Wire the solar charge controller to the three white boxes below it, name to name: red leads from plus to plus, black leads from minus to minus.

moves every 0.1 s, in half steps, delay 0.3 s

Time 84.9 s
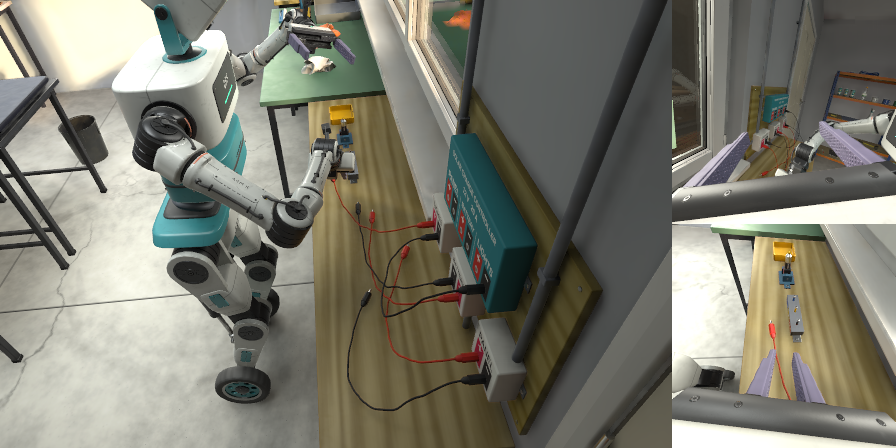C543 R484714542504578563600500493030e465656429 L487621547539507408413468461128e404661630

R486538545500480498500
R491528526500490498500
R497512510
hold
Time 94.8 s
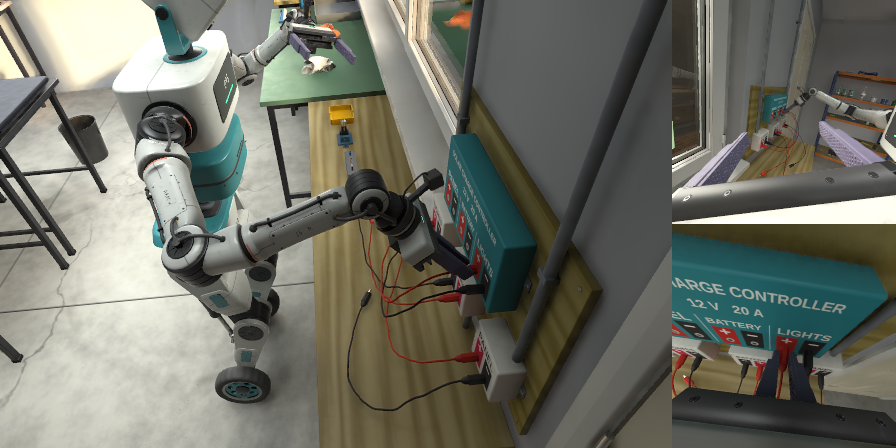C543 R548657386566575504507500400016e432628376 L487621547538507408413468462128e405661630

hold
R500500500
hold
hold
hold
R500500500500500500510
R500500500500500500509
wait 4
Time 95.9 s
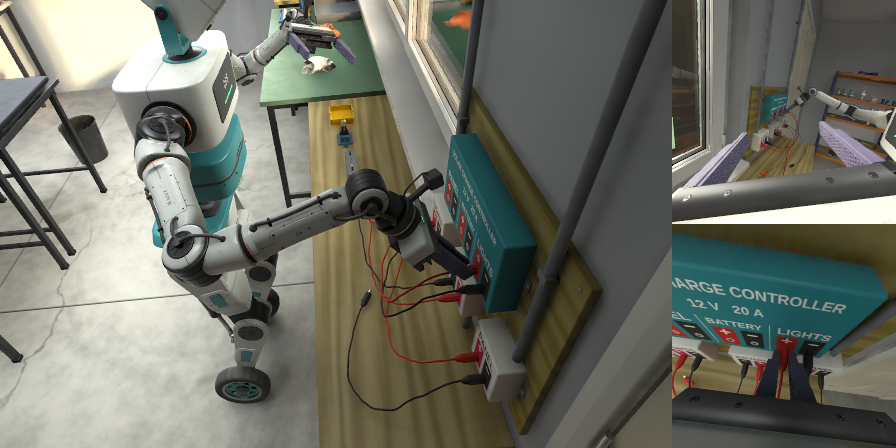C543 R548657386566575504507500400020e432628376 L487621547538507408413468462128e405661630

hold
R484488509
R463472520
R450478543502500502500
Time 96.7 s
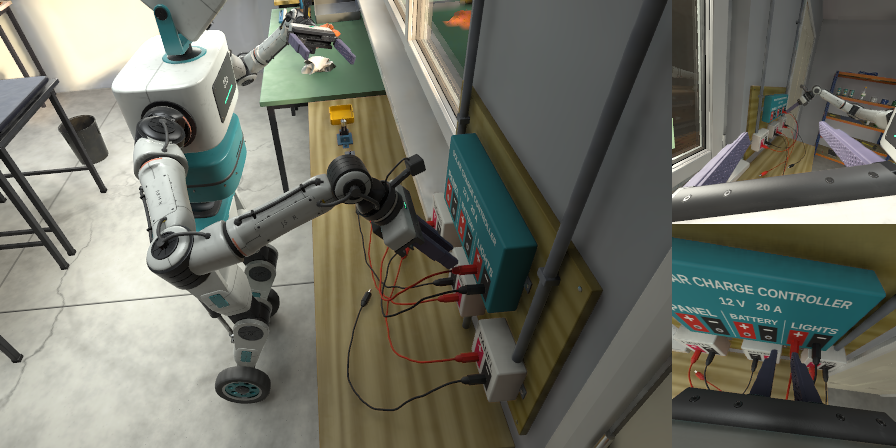C543 R538654395565575505507501400025e425626373 L487621547538507408413468462128e405661630

R463554598500464502500
R465556598500466502500
R467556598502468502500
R467556596500470502500
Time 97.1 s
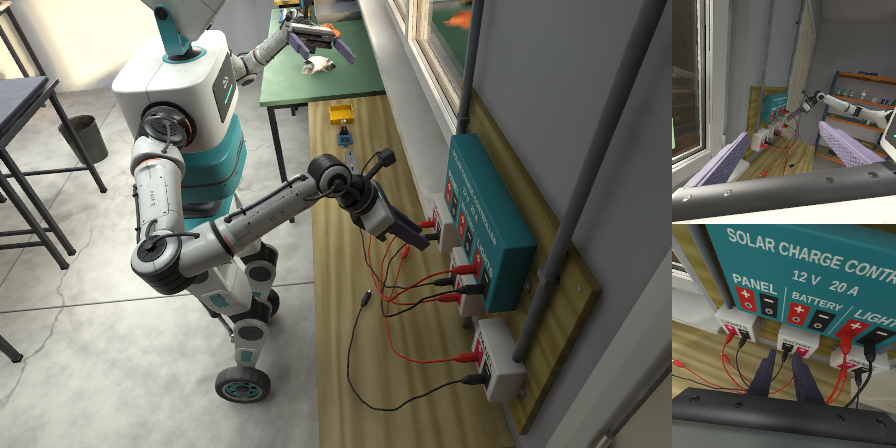C543 R529665416562576519529500404030e421628371 L487621547538507408413468462128e405661630

R469556594500470502500
R469556596500470502500e523526513
R469556596500472500500e525526515
R471554596500472500500
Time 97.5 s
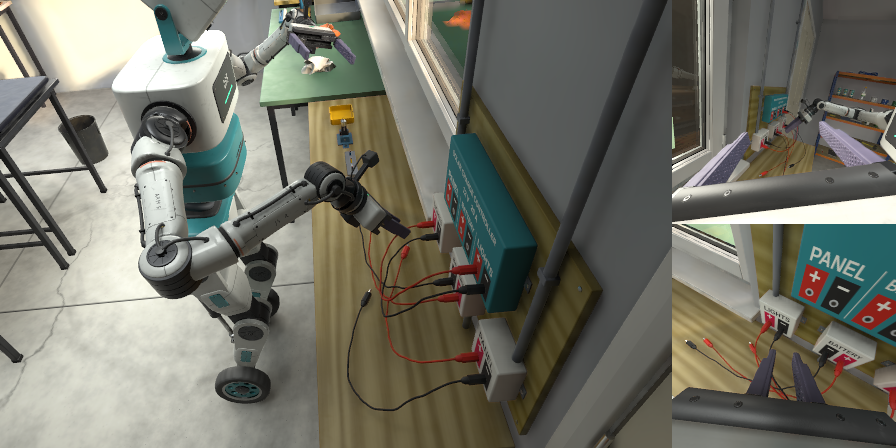C543 R522677438555577533551500414030e423632373 L487621547538507408413468462128e405661630

R471554596500472502500
R471554596500472502500
R469556596500470500500
R471554596500470500500
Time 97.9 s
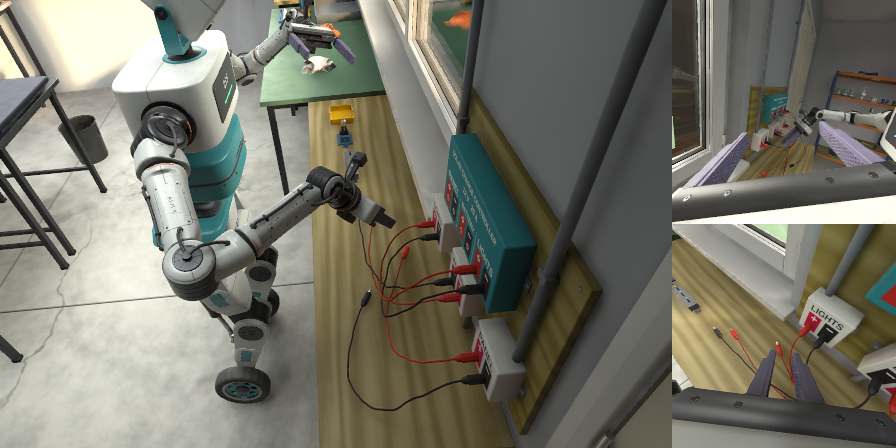C543 R515689459546577544568501427030e430640378 L487621547538507408413468462128e405661630

R471554596498470502500
R471554596498468502500
R473552596500466500500
R473552596500464500500
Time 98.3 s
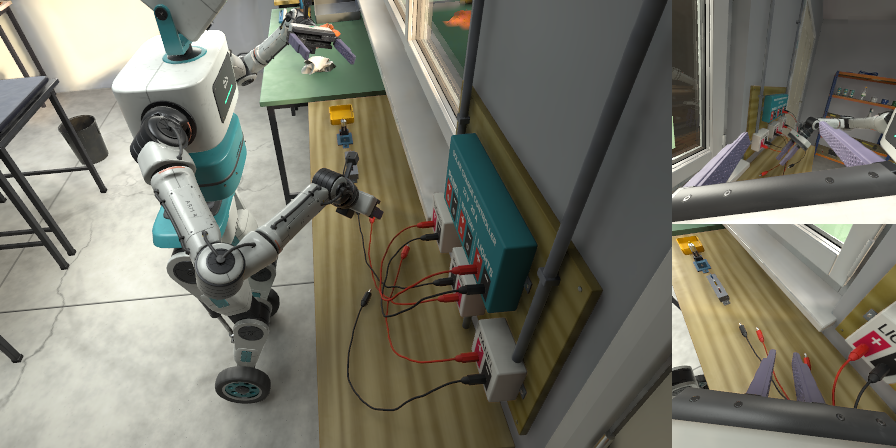C543 R509702480534578552583501444030e438650386 L487621547538507408413468462128e405661630

R473554596498462500500
R476554587498460500500e543522566
R480552575498460500500
R485546559500466500500
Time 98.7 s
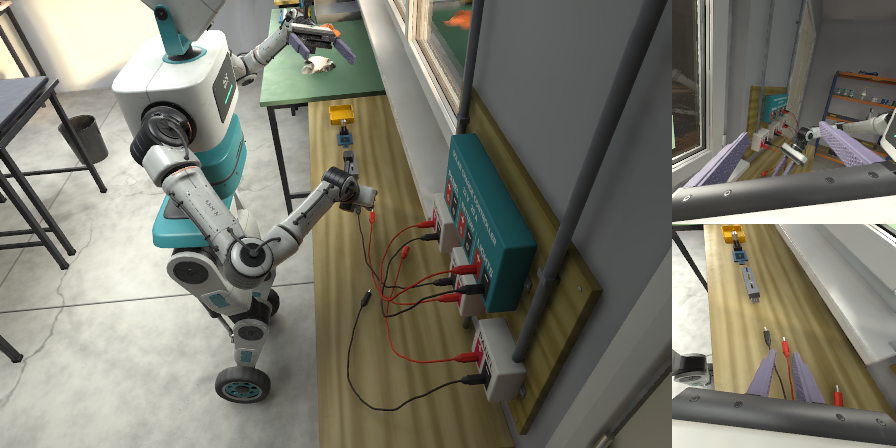C543 R503713502518579559595501469030e447659400 L487621547538507408413468462128e405661630

R490544541500474500500
R495530522500486500500
R498512508
hold
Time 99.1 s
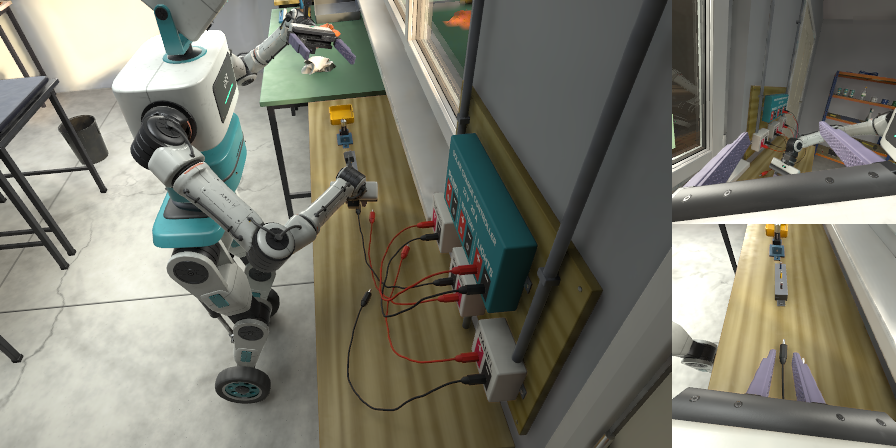C543 R499725516501579561600501497030e454662413 L487621547538507408413468462128e405661630

R500500500500500498500
R500500500
hold
hold
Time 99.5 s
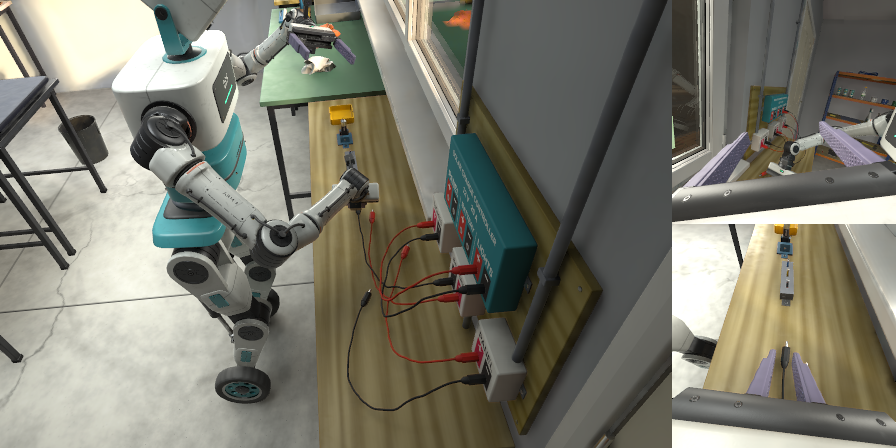C543 R499726516501579561600500497030e454663414 L487621547538507408413468462128e405661630

R502502500
R504512506
R507522512
R505528512
R503528510
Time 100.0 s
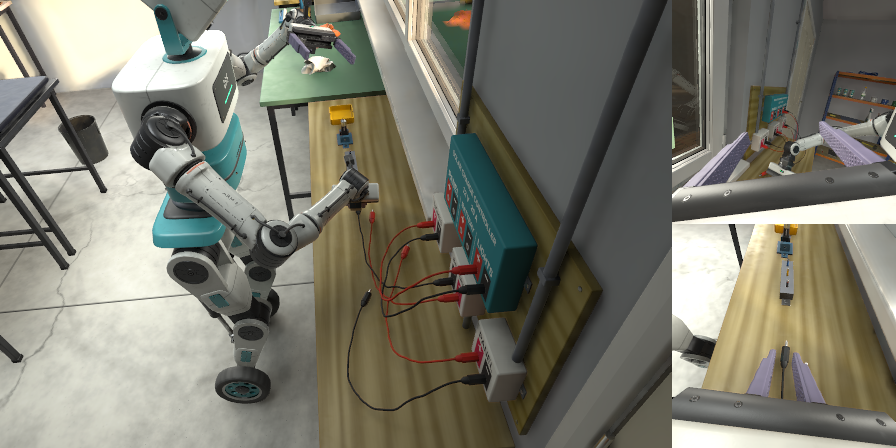C543 R499727517502579561600500497030e454663415 L487621547538507408413468462128e405661630

R500518508
R500510504
hold
hold
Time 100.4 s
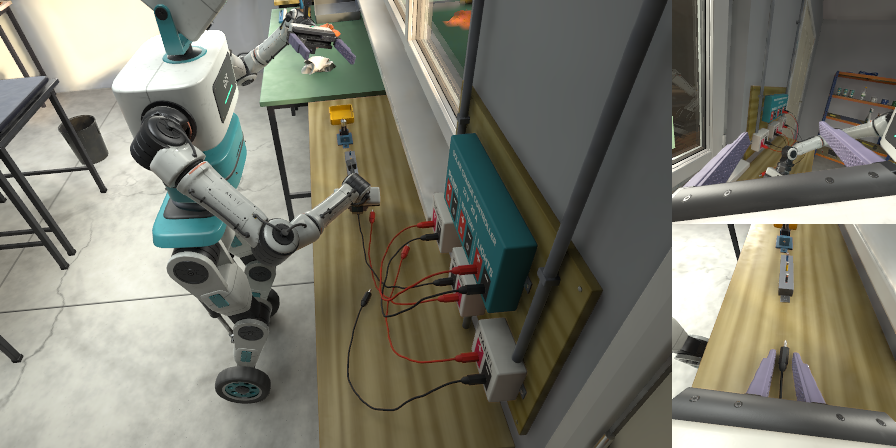C543 R500732519501579561600500497030e454666419 L487621547538507408413468462128e405661630

R500500500500500500470
hold
hold
hold
hold
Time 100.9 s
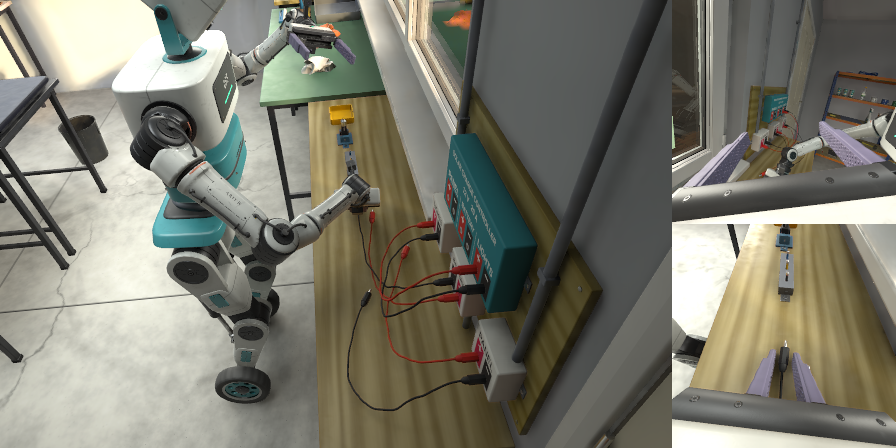C543 R500733519501579561600500497030e454666419 L487621547538507408413468462128e405661630

hold
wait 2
R501474484500508500500
R500448466500518500500
R501436446500532500500
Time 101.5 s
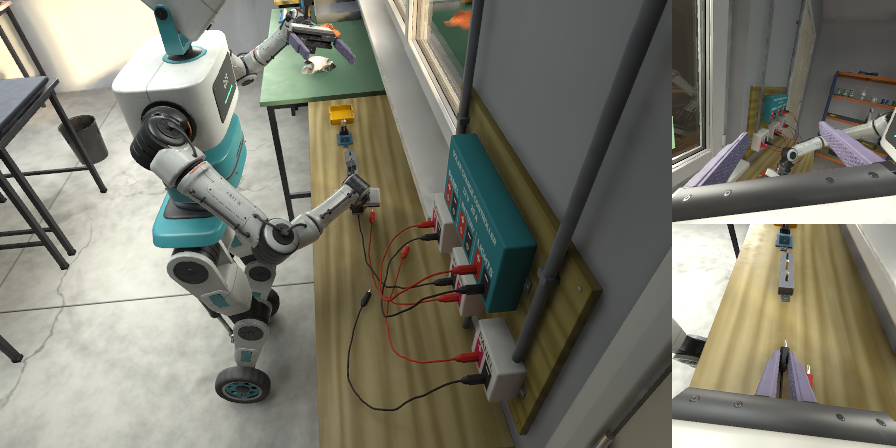C543 R500733519501579561600500497016e454666419 L487621547538507408413468462128e405661630

R502436430502544502500
R504438418502546502500
R505440412500544500500
R507444408500542500500
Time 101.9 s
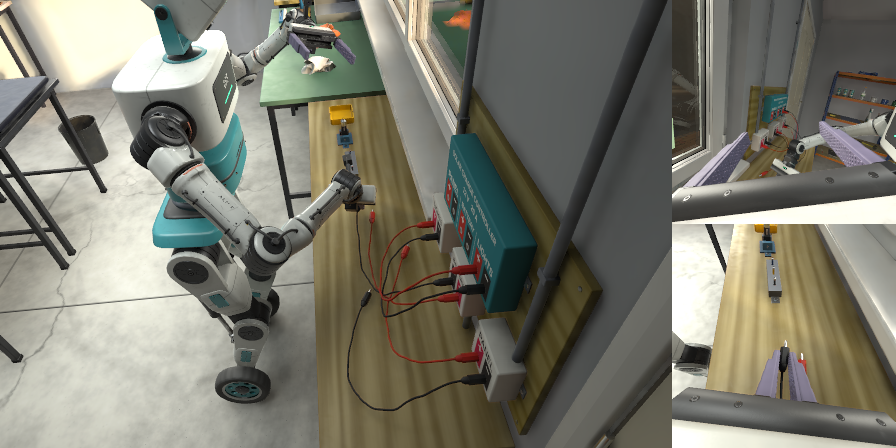C543 R500720508516579560597500474016e449662405 L487621547538507408413468462128e405661630

R509448405500540500500
R509450403500538500500
R509450403502536500500
R511448403502534500500
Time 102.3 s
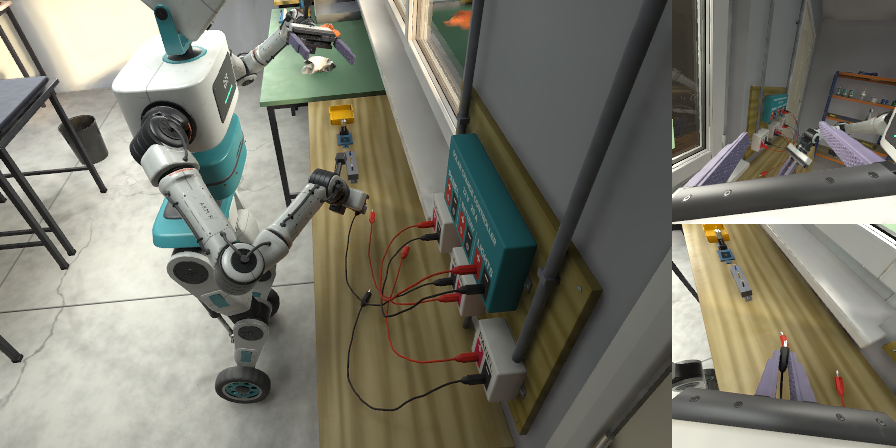C543 R502707487534579551583500445016e438655389 L487621547538507408413468462128e405661630

R513448405500534502500e460444456
R515448405500534500500e462442464
R517448405500532500500e458444466
R517448405500532500500
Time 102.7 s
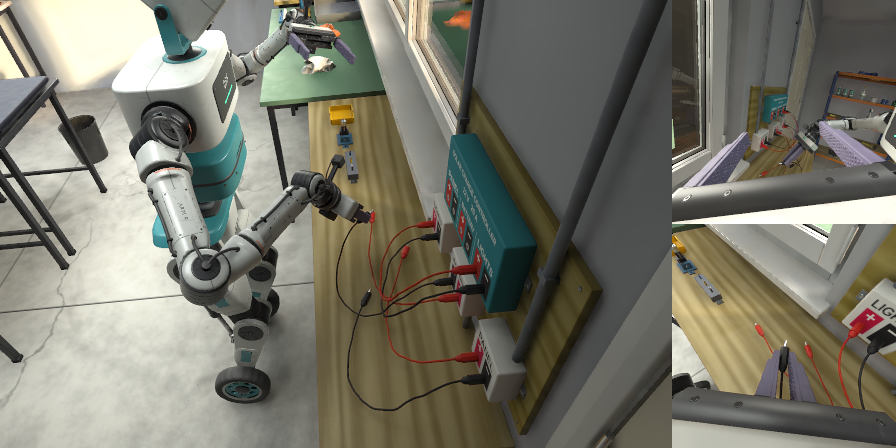C543 R504696466547578541565501424016e427644378 L487621547538507408413468462128e405661630

R521446405500534500500
R523446405498534500500
R525446405498534500500
R529446406500536500500
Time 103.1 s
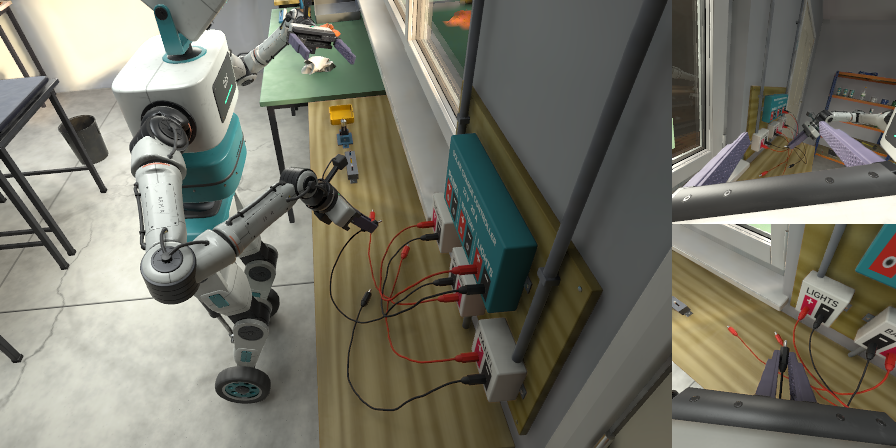C543 R508684445556578528544501410016e418632372 L487621547538507408413468462128e405661630

R531444408500536498500
R537444410500532498500
R542446414500526500500
R550450419498516500500
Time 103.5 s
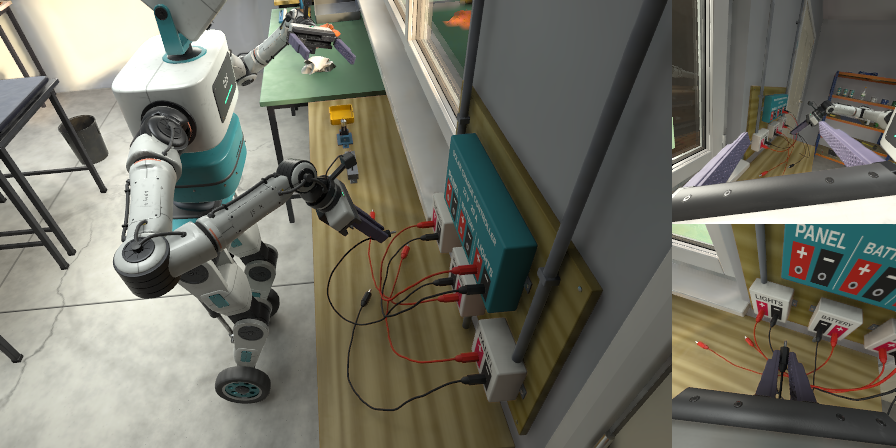C543 R515670422562578510516500401016e414625370 L487621547538507408413468462128e405661630

R556454427
R561464441
R564476455
R563490473
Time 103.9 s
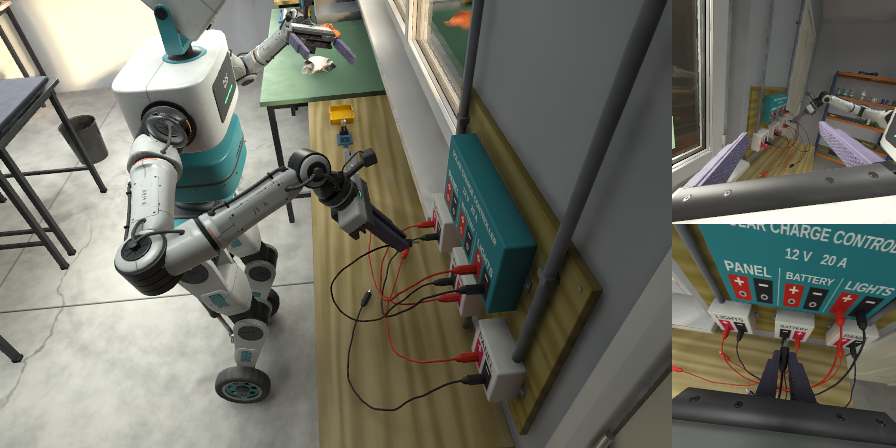C543 R525661406562578504506500400016e418626370 L487621547538507408413468462128e405661630

R553498487
R530502496
hold
R500500500
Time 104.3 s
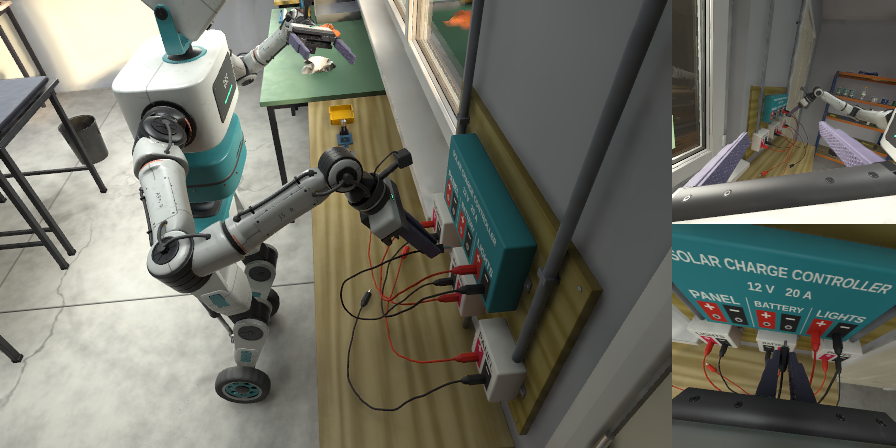C543 R538658400562578504506500400016e429630375 L487621547538507408413468462128e405661630

hold
hold
hold
hold
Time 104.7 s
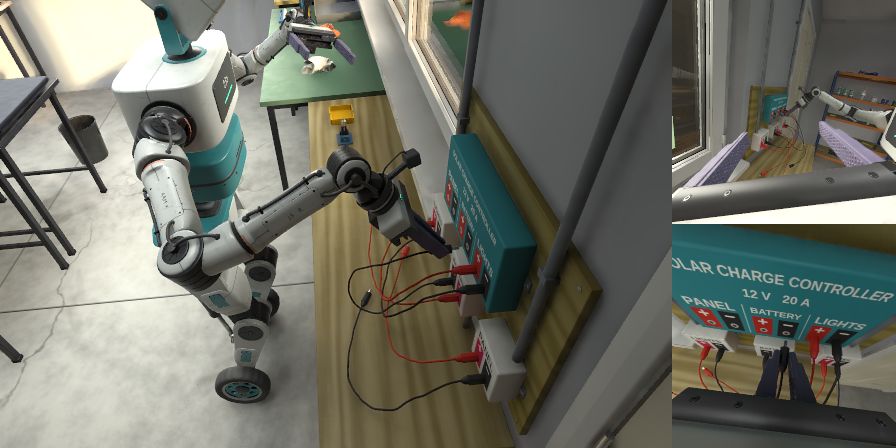C543 R539658399563578504506500400016e429630375 L487621547538507408413468462128e405661630

hold
hold
hold
R508498502
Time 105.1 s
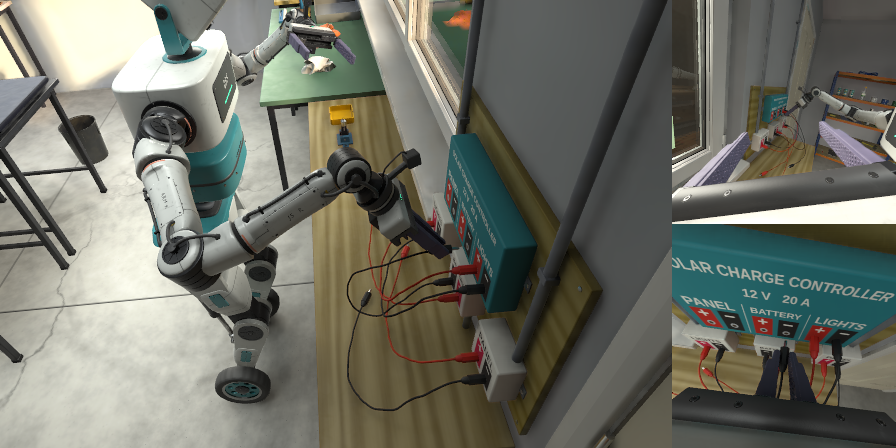C543 R539658399563578504506500400016e429630375 L487621547538507408413468462128e405661630

R516496503502500500500
R516498503
R514500501e514496505
R514498501
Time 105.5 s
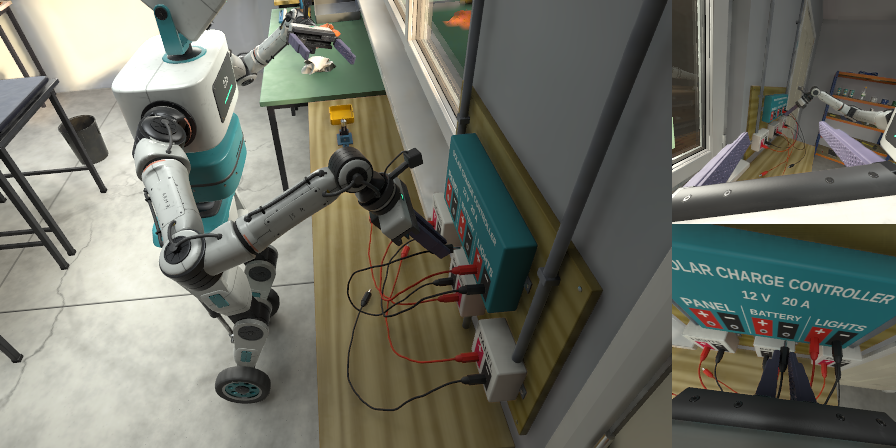C543 R541657400563578504506500400016e431631376 L487621547538507408413468462128e405661630

R514498501
R516500501
R520500501
R526498501
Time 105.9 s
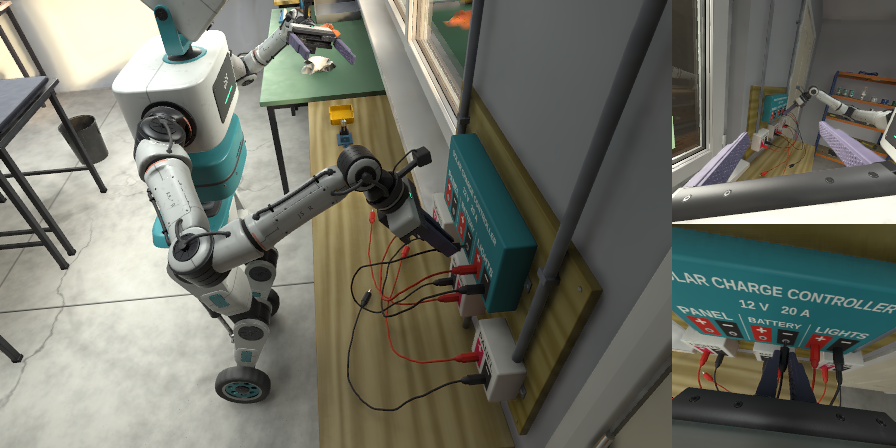C543 R544657400562578504506501400016e434631377 L487621547538507408413468462128e405661630

R530500502
R532500502
R530500502
R526500501
